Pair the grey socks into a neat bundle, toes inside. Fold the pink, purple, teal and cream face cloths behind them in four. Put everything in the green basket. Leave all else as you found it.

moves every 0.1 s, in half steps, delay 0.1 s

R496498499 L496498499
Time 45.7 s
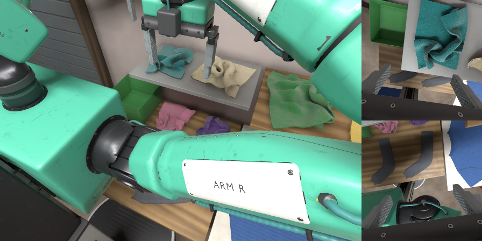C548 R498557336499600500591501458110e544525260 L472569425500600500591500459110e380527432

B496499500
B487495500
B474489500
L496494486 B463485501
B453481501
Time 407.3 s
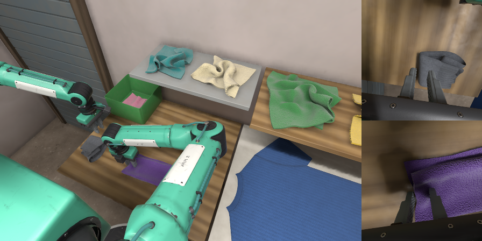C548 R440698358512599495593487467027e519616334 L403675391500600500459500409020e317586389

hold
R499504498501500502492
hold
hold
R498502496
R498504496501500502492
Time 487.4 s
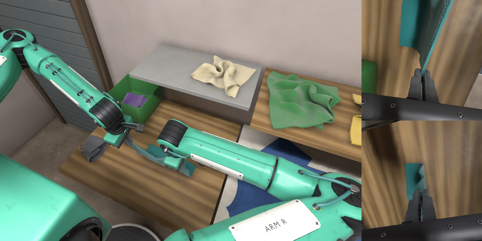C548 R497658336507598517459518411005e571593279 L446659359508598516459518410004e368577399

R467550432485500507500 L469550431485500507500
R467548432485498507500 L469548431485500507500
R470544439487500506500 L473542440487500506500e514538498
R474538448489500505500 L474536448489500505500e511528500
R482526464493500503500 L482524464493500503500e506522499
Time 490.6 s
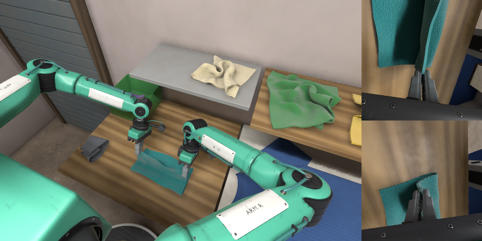C548 R501685340480589459462455419004e565608289 L451685366481589459462455419004e373603398

R512516521485500505500 L512522527485500507500
R512518521485500505500 L512522525485500507500
R509518520487500506500 L512522526487500506500
R507518516489500505500 L509524520491500504500
R506516513491500504500 L507522515493500503500e528518489
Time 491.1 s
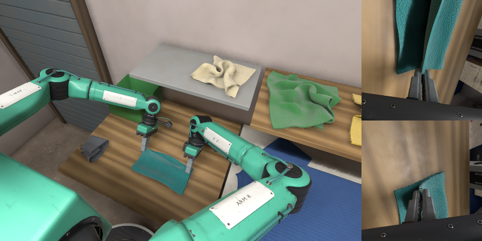C548 R504690346475581448465442426004e560613297 L455691373475581447465442426004e381611395

R503512507495500502500 L502516510495500502500e527514492
R502508505498500501500 L502508505496500502500
hold
hold
hold
L498498501
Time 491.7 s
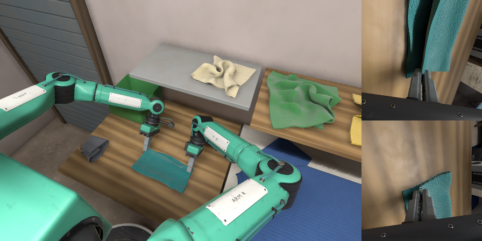C548 R505693348474579445466439429004e557615300 L456694376474579444466438429004e385614393

R497498499498500501510 L498498501500500500505
R497498499498500501504
L497498499500500500506
R499498498500500500506
hold
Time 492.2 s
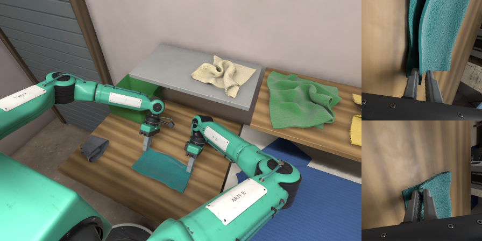C548 R505693349473578444466438429007e557616300 L456694376474579444466438429013e385614393

hold
R497498499500500500507 L499498498500500500507
hold
hold
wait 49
R501496502502500499500 L498498501
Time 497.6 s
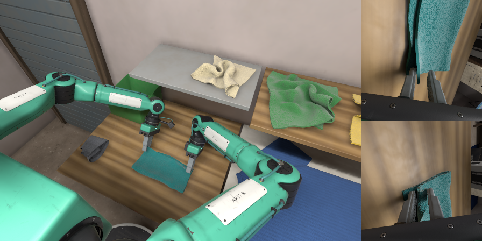C548 R505693349473578444467438429020e557616300 L456694376474579444466438429020e385614393

R502496505 L501496506502500499500
R503494512503500497500 L505490511505500498500
R506490517503500497500 L507486516507500497500
R507488521507500497500 L506484517511500495500
R509488520511500495500 L504484514513500494500
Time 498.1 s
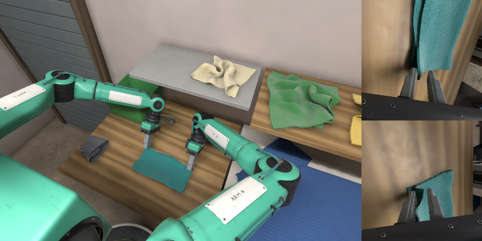C548 R507692352475580446465440428020e556615301 L457692379475581448465442426020e386612394

R507488516514500492500 L501486508516500491500
R507486515520500491500 L501486506519500489500
R506486513522498490500 L500486504522500490500e484470509
R505486511524500489500 L502484504524500489500e489466509
R506486508522500490500e514478487 L502486505522500490500
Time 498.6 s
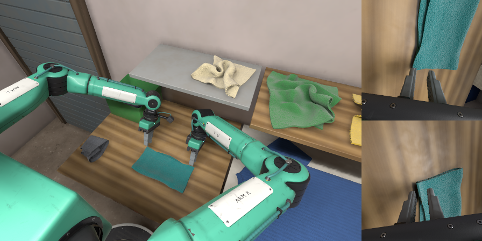C548 R509689356482590460462456419020e559611299 L458689381482591463461459418020e381606396

R506484508522500490500 L500486504522500490500
R505486506518500492500 L499488503518500492500
R502488504515500493500 L499490503514500492500
R501492502511500495500 L499494503510500493500
R500494500506500495500 L498496501507500497500
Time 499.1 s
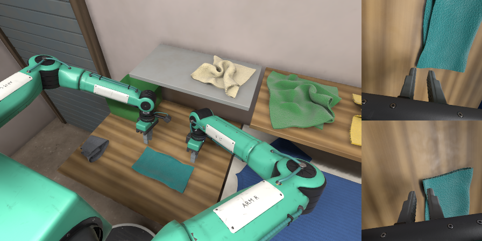C548 R510686358489597476459474413020e563606295 L459686383490597479458477412020e377599398

hold
hold
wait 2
R502498495502500499500 L499496498502496499500
R506494489504498498500 L500494496504492498503
R511490482507498497500 L501492488506486499500
